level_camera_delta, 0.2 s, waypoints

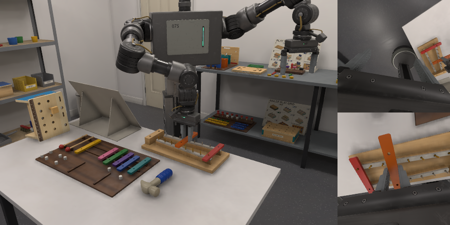R 66 536 1075, 0 100 0, -81 0 59, 23. L 498 242 1049, 0 100 0, -99 0 -14, 110. Base. Camera 643, -1 36 93, 100 3 0

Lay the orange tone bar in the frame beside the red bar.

R557503491500495500477 L500500500 B500500501
